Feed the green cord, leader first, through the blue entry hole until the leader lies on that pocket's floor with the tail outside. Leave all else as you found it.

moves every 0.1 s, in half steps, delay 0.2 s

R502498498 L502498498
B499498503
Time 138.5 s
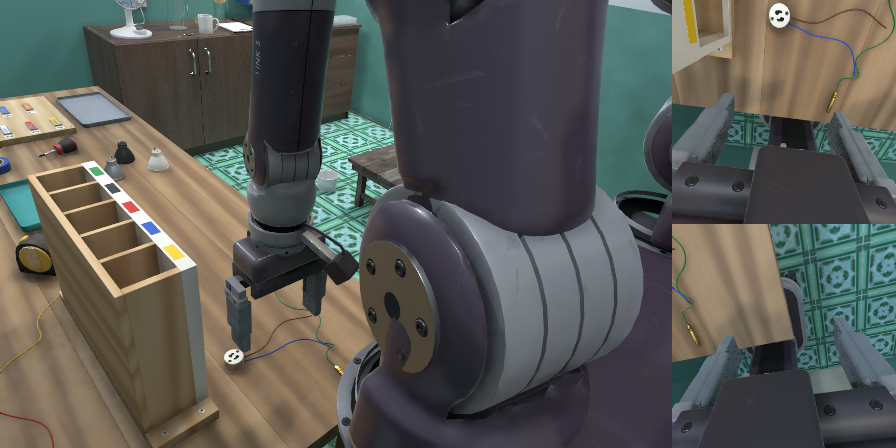C532 R541612399501600499576500565094e550485392 L490606358500600501576500565094e498482343

B498492510
B496484519
L504498501 B494476529
R507500503 B492469539
B491462547
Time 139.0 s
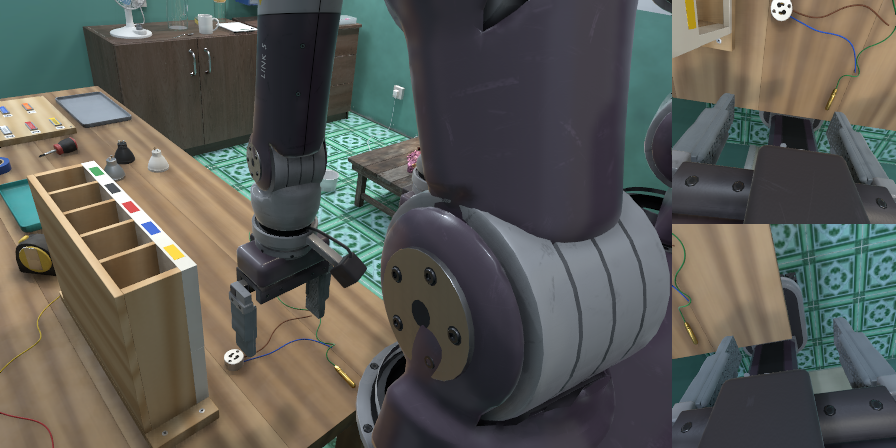C532 R542612400501600499573499568094e551485393 L493606356500600501573499568094e501481342

B490456555
B489450562
B488446568
B487442572
B487439575
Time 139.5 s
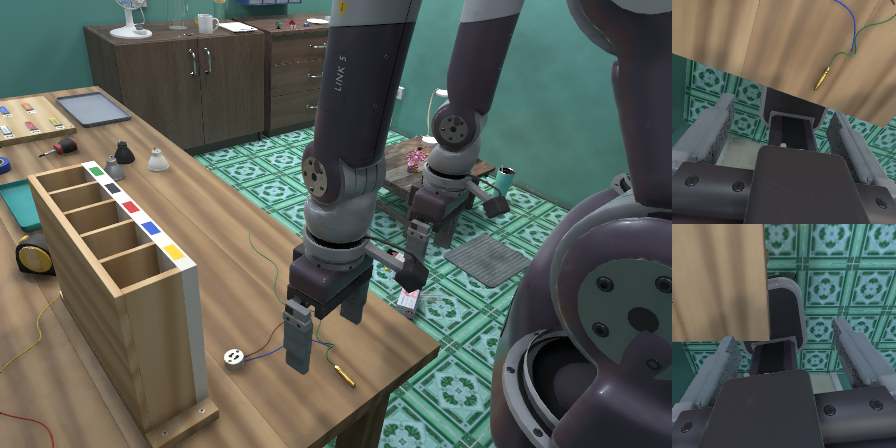C532 R546612406501600500558500582094e556485400 L507606353500600501557500582094e516482340

B487437577
B486436579
B486437578
B487438577
B488441573
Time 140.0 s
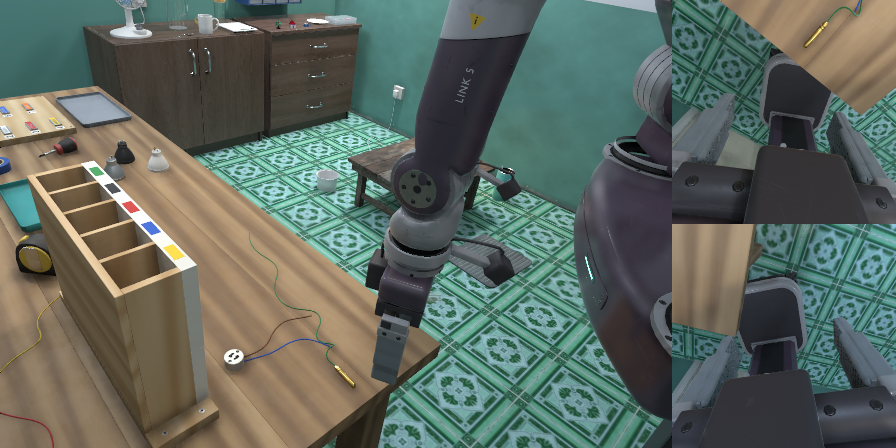C532 R551612415501600500531500595094e561485412 L529606353500600500531500595094e541482343

B488445569
B488449564
B489454557
B491459550
B492466542
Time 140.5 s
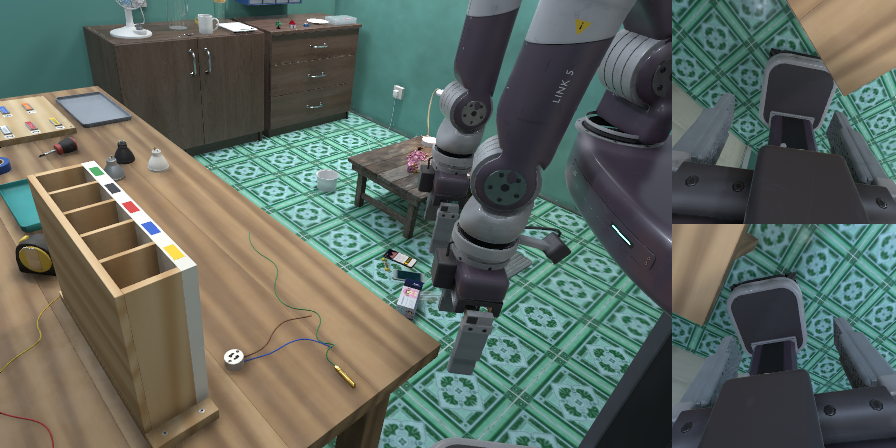C532 R552612424501600500505500600094e563485424 L547606358500600500504500600094e562482352

B493474533
B495481524
B497489514
B499495505
B502495503
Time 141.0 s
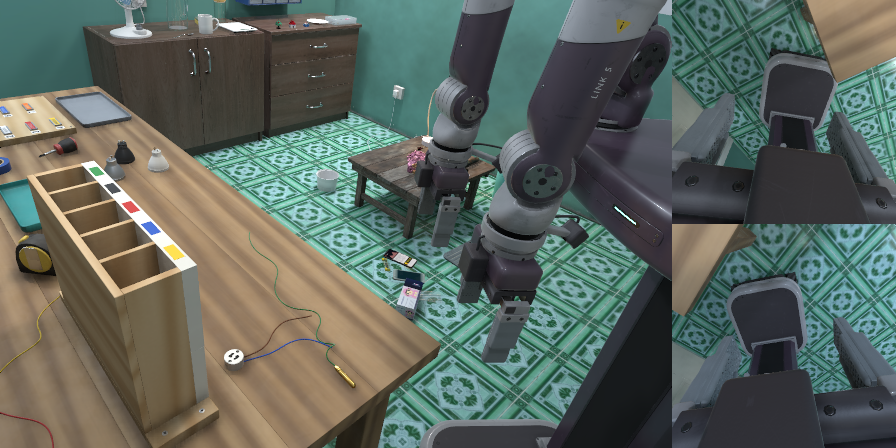C532 R551612429501600500492500600094e562485431 L555606363500600500491500600094e572482360

B505490507
B508483512
B511476517
B514469522
B517463526
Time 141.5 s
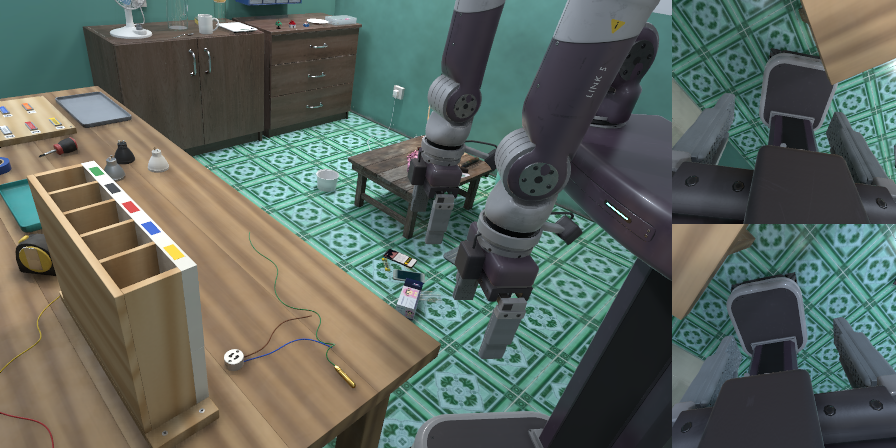C532 R548612431501600501488499599094e559485434 L554606365499600500488500599094e571482363

B520459530
B522454533
B524449536
B526445539
B528442542
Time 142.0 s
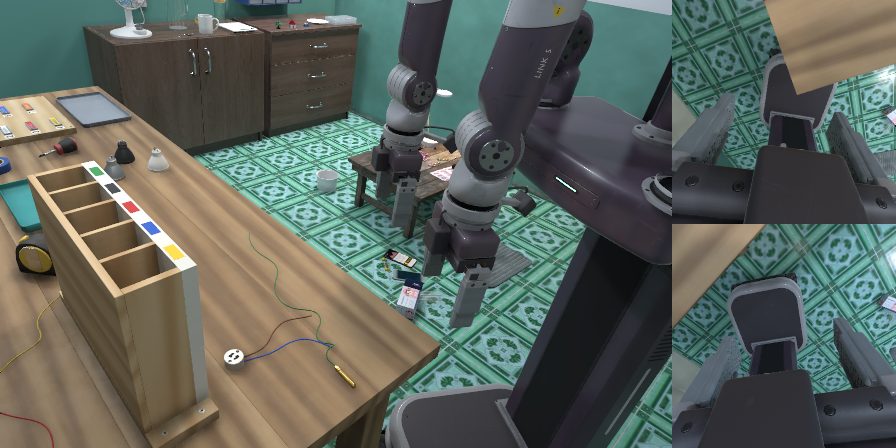C532 R531612443501600501477500597094e544485446 L545606378499600500477500597094e563482377

B530440543
B530439544
B531437545
B531437546
B530438545
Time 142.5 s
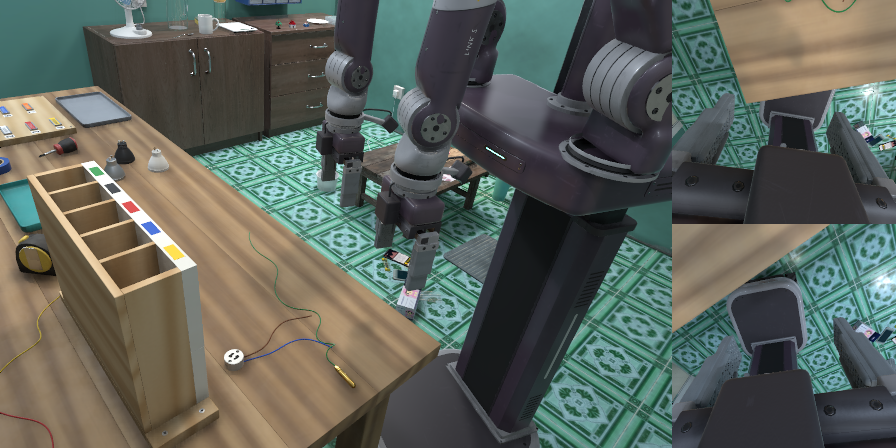C532 R508612455501600501463500593094e518485461 L531606393500600500463500593094e548482395

B530438544
B529440543
B528442542
B526446539
B524450536
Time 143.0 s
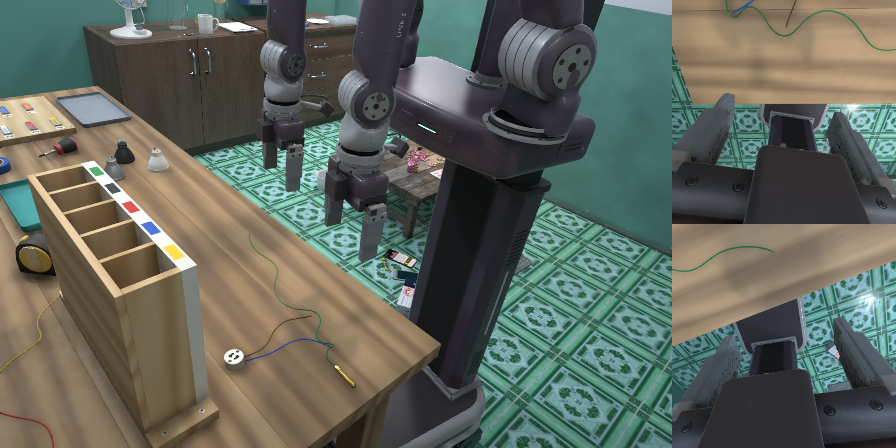C532 R480612465501600501448500585094e488485472 L513606407500600500447500585094e529482412

B522454533
B519459529
B516465525
B514471521
B511476517
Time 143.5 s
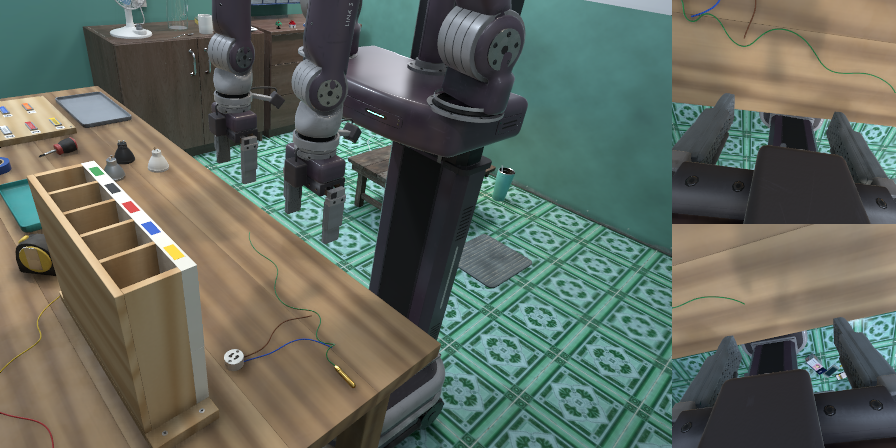C532 R454612468501600501436500577094e464485476 L495606417500600500435500576094e513482423

B508483512
B504490507
hold
hold
hold
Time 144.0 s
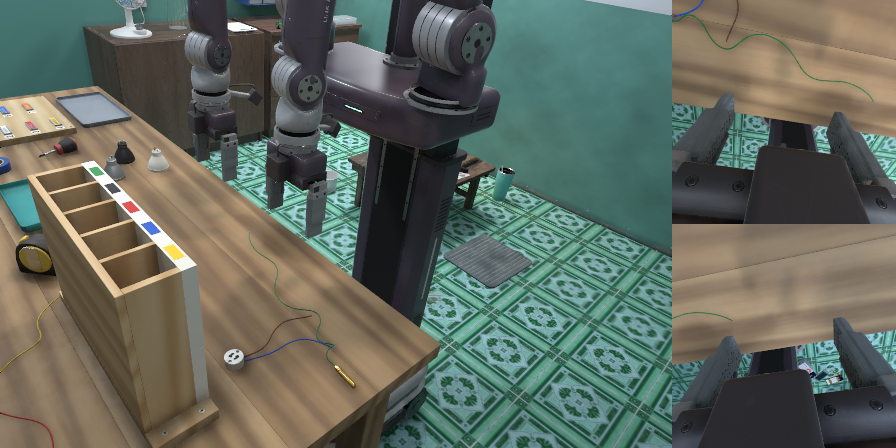C532 R446612469501600501432500573094e453485477 L489606419500600500432500573094e505481427

hold
hold
hold
hold
hold
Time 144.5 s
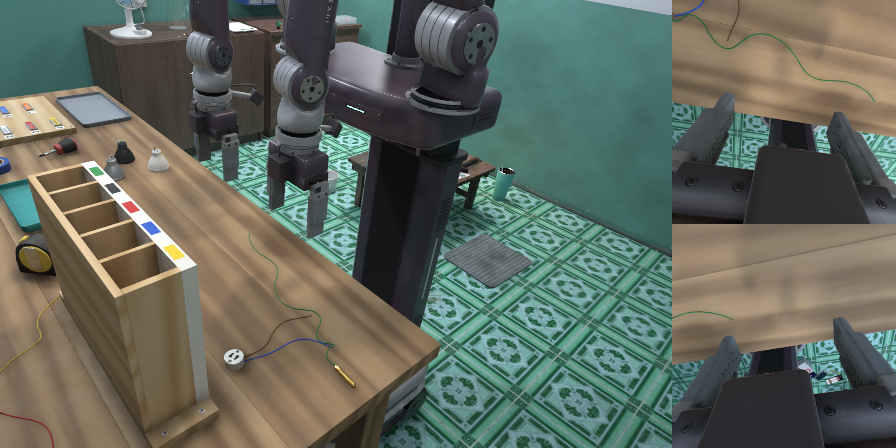C532 R446612469501600501432500574094e453485478 L490606419500600500432500573094e505482427

R516508485500478500492 L509508482500482500494
R528518469500454500482 L518520461500464500483
R536522458500440500500 L525528443500450500500
R539524455498434500490 L530532434500440500490
R542524457498432500500 L531534430498434500500
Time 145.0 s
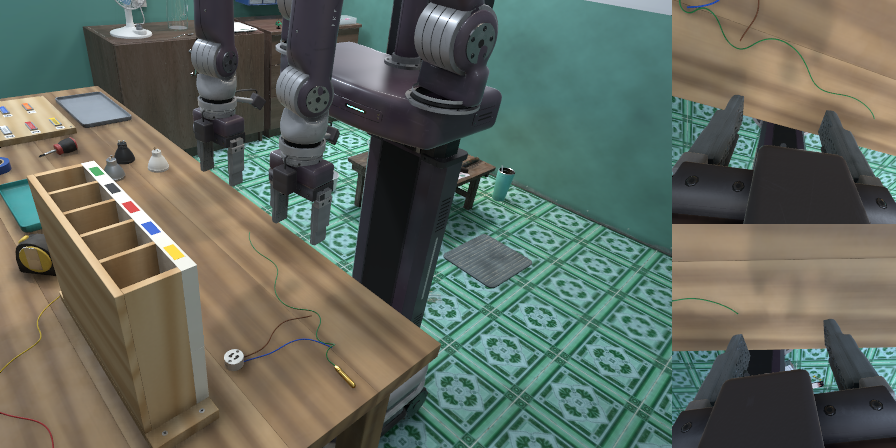C532 R450615464501600501417500556076e455487474 L492609413500600500420500559077e505484423

R542524457498432500490 L531536430498434500489
R542526457498432500500 L531536430498434500500
R542526457500432500490 L533534430498434498489
R542526457500432500500 L533534428498434498500
R542526457498432498491 L531536428498434500490
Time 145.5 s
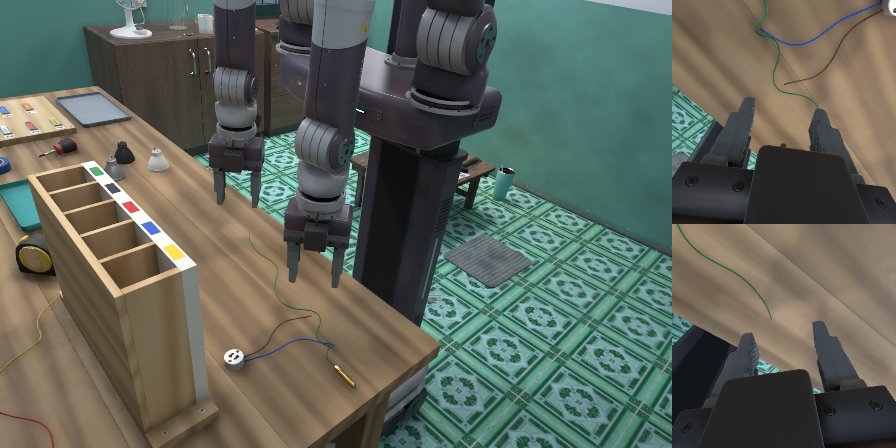C532 R461622451500600501400500494046e464494463 L501620394500600501400500501045e510493407

R542526457498432498500 L529534429498434500500
R540526459498434498493 L530532433498436498495
R535522466498442498500 L524526448498450498500
R526516474498456498500 L517516465498466500500
R514508486500474498500 L507506483496482501500
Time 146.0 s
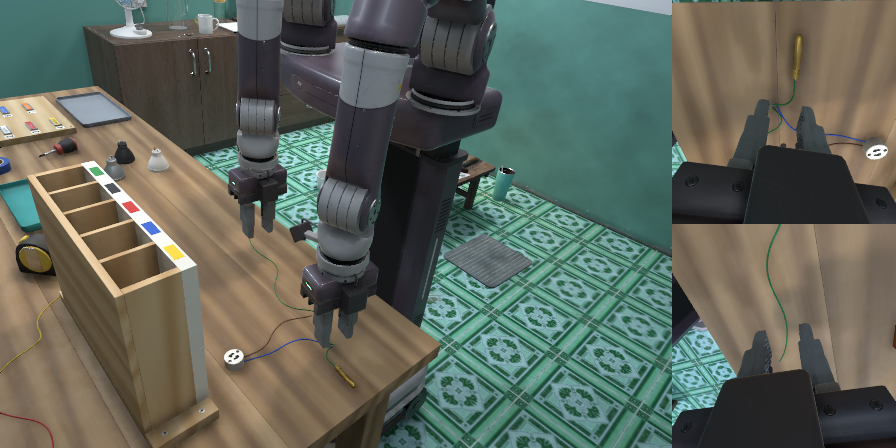C532 R472630439499600501424500435030e474502451 L509630375500600501418501443030e518505393

L501500496
hold
L500498502
hold
hold
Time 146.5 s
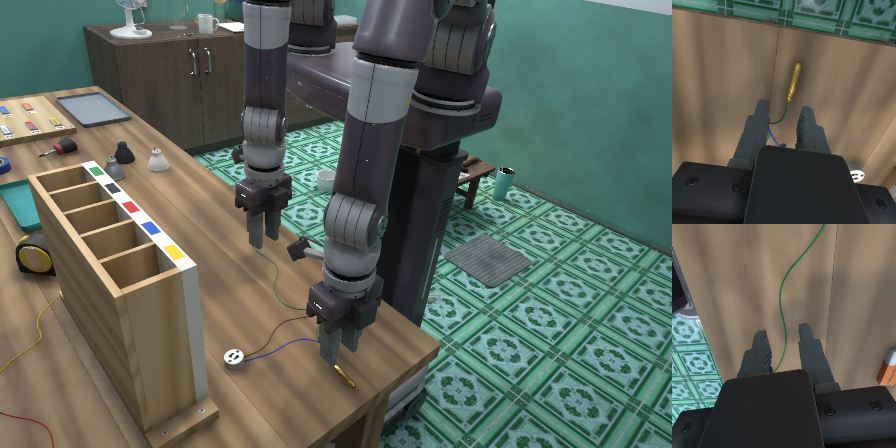C532 R474631436500600500436500423030e477504449 L511631371500600500425500434030e520508390

hold
R501498504 L499496504
hold
R501498504
hold
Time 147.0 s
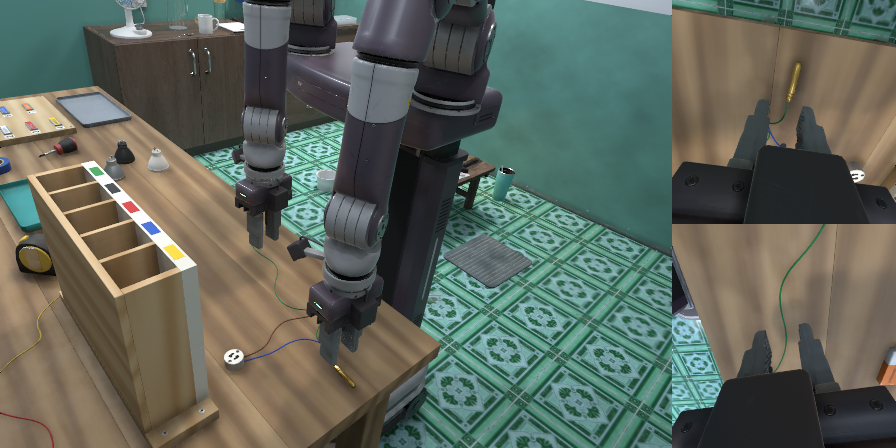C532 R475631436500600500436500424030e477504449 L511631371500600500425500434030e520508390

hold
R498514502498500500494 L500508498500502500494
R499528504498500500491 L497520496500504500491
R498530502 L497526496500504500500
R498526502 L497522496500504500500
R500522502 L500518500
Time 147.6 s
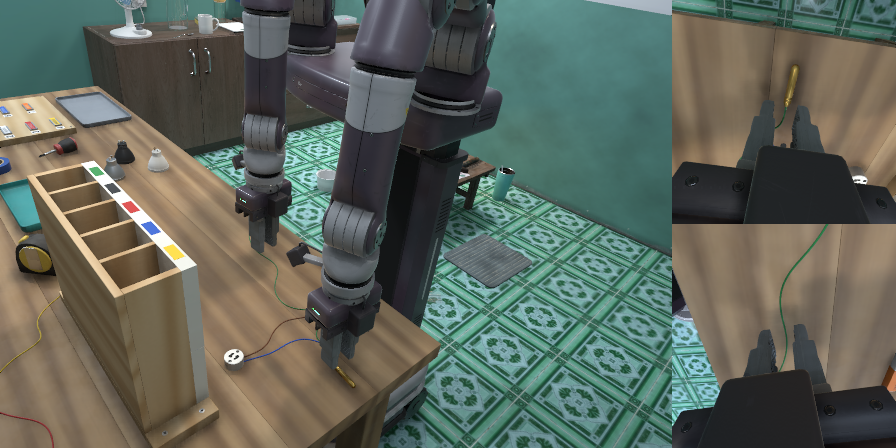C532 R474635436500600500436500424021e477507448 L511634370500600500424500435021e520510389

R501518504 L500516502
R500510502 L501508504
hold
hold
R500500502500500500479 L500500502500500500479
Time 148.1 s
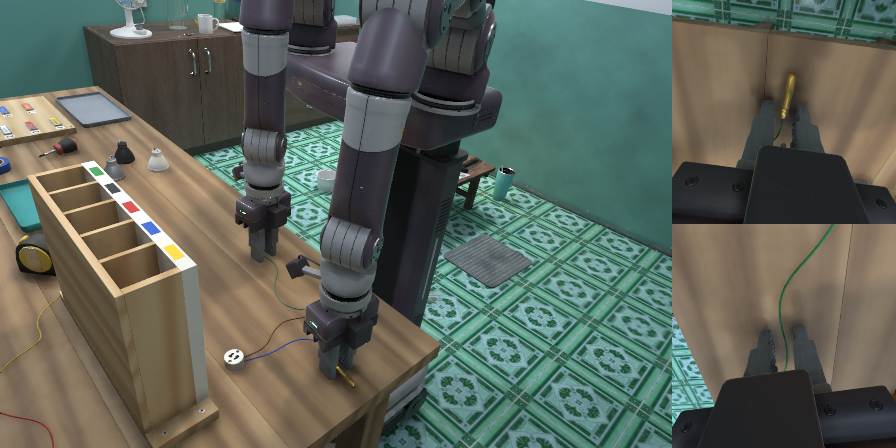C532 R474641436500600500435500424021e476513446 L510639370500600500423500437021e519515388

hold
hold
R500498502 L500498500500500500500
hold
L500498502
hold
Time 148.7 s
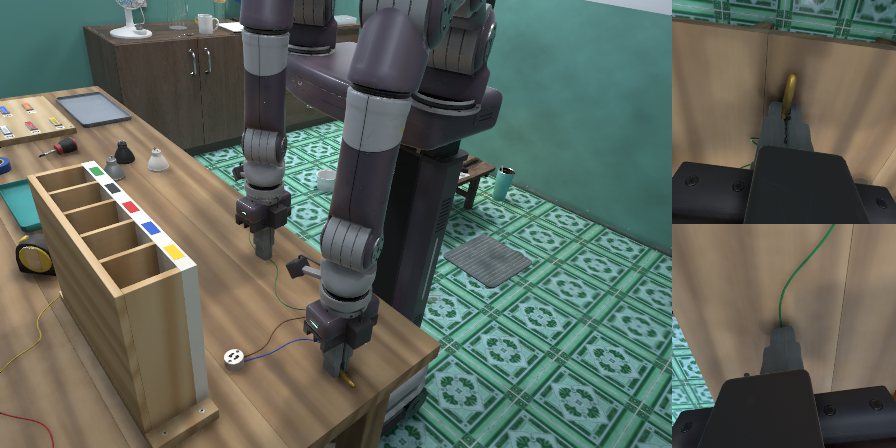C532 R474641436500600500435500424000e476513446 L510639369500600500423499437007e519515388

hold
R500482502 L499480504
R502464500 L497462505
R502448500 L497448507
R504442499 L497440509
R504450499 L499448506
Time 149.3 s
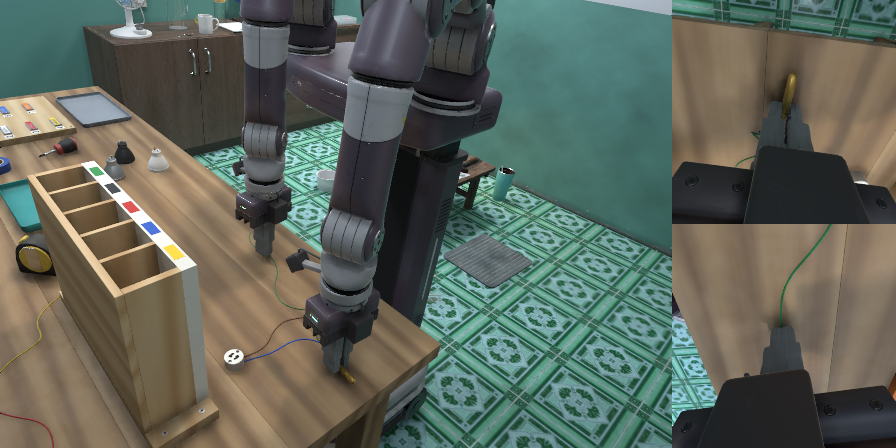C532 R475637436500600500435500424000e477509447 L510635370499600499423499437007e519511389

R502464500 L499464504
R500480500 L498480502
hold
hold
hold
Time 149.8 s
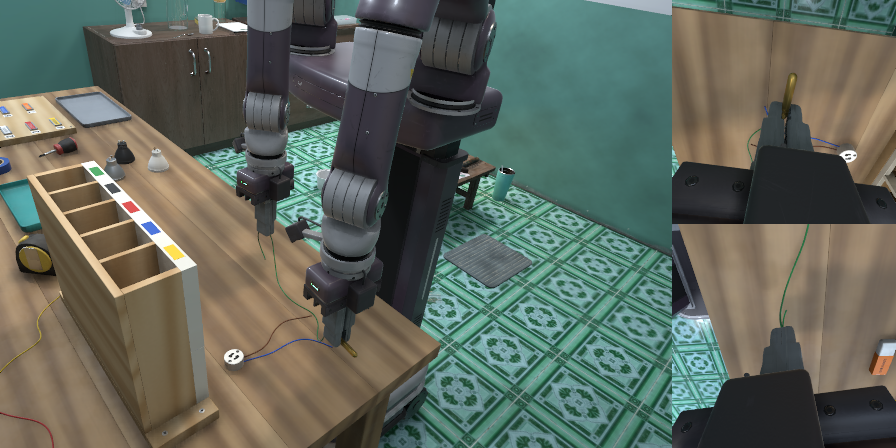C532 R475625435500600500436500424000e478499451 L510624371499600499423499437007e520501393

hold
hold
R499514504
R497532507
R496548511
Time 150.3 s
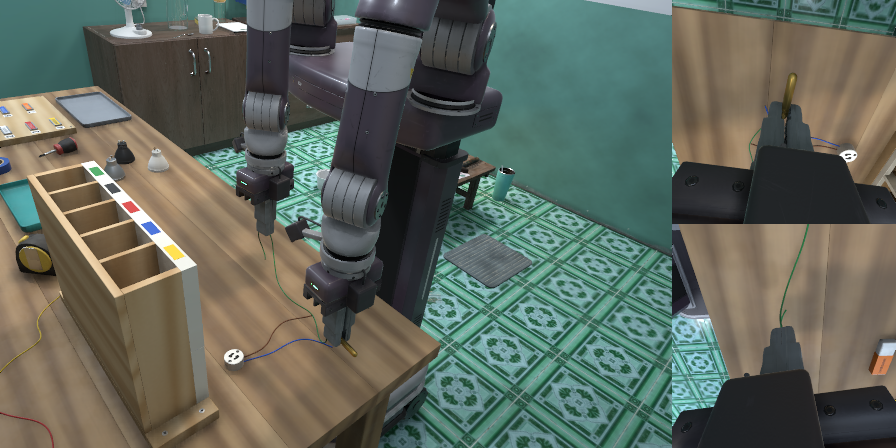C532 R475625435500600500436500424000e478499451 L510624371500600500423499437007e520501393

R496554511
R496546511
R497532507500500500521
R499516504
hold
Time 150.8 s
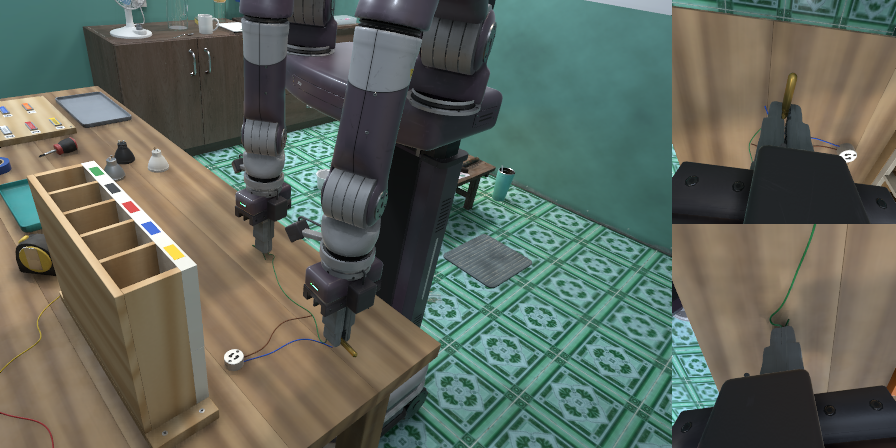C532 R474638437500600500435500424000e476510447 L509624371500600500423499437007e520501393

hold
hold
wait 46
R500504502
R500508502498500500490
R499506504498500500490
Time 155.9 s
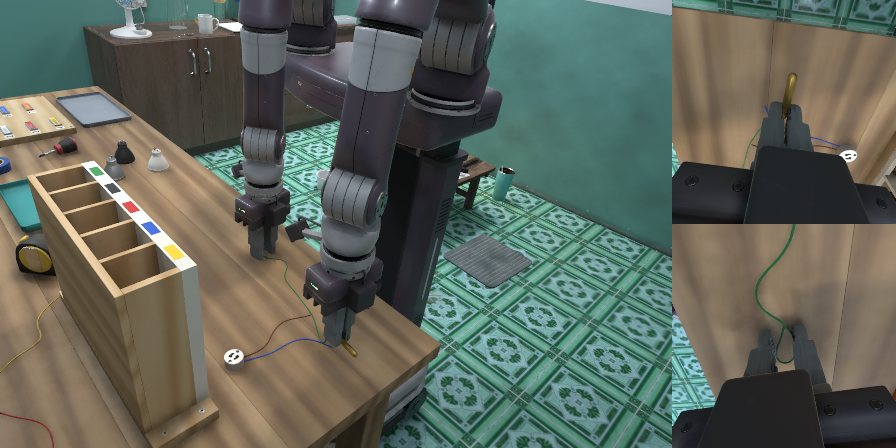C532 R474640437500600500435500424021e476512447 L509624371500600500423499437007e520501393

R498504502500500500494
R498504502500500500494
hold
hold
hold
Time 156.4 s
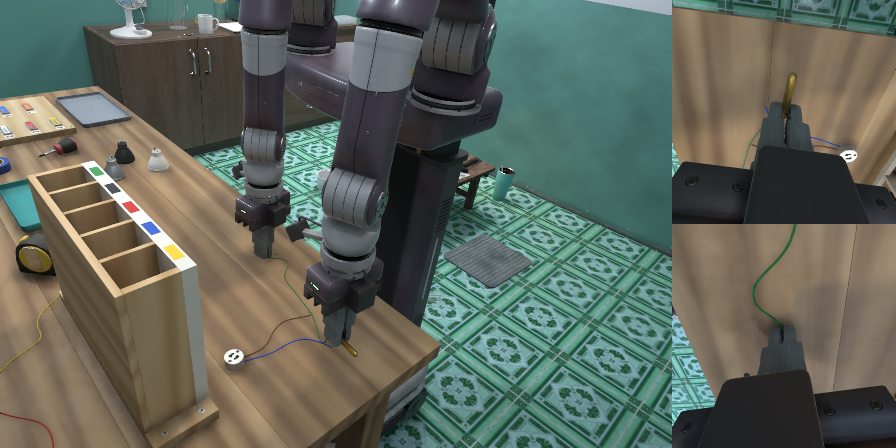C532 R474641438500600500435500424003e476513446 L510624371499600500423499437007e520501393

L500498502
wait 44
R497478507500504500500 L486482502500518500500
R494448513500510500500 L470464503500536500500
R491422518498514500500 L458450503500550500500
R489406522500518500500 L454442505500558500500
R491400522500520500500 L452438504500562500500
R495396519500520500500 L450440502500564500500
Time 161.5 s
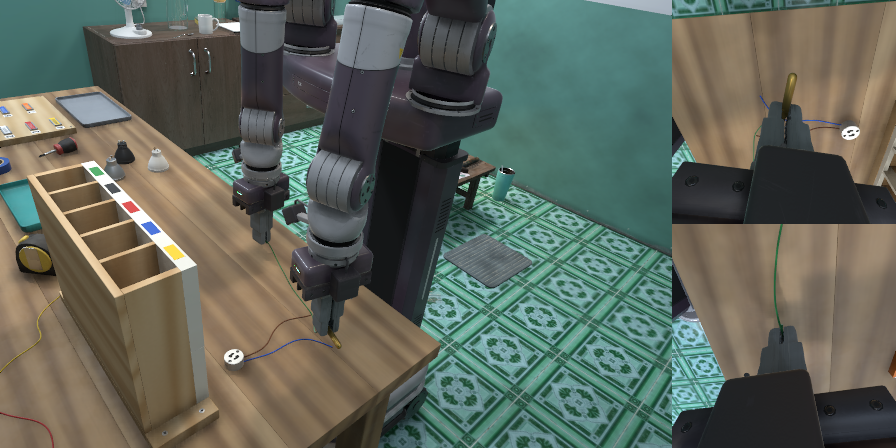C532 R473630439500600500431500428002e475503450 L504617371500600500410499457007e518496396

R497394519502520500500 L450440502500564500500
R499394518502522500500 L450440502502562500500
R499394516502522500500 L450440502502562500500
R498394514502520500500 L450440502500562500500
R494398511502520500500 L450440504500562500500
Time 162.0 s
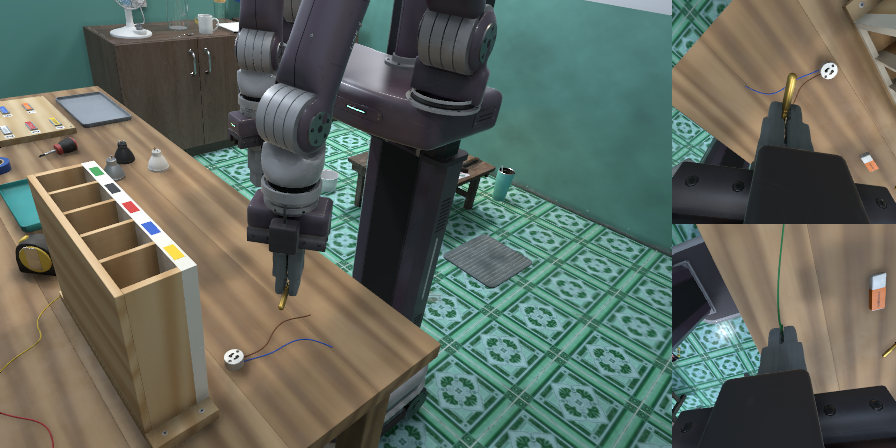C532 R471602444500600499418499443002e476477467 L490601371500600500401500517007e514487404

R491404509502518498500 L452442504500560500500
R497420507502516498500 L460454502500548500500
R503440506502512500500 L472468502500534500500
R503466504 L486484500500518500500
R502488502502502500500 L498494500
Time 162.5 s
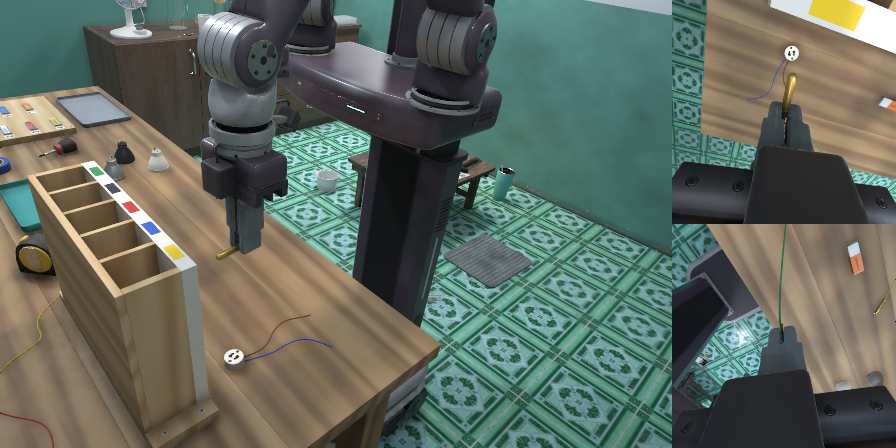C532 R470575446500600499409500459002e479462488 L477585371500600499426501567007e511482410

R500498500500502500500
hold
hold
hold
hold
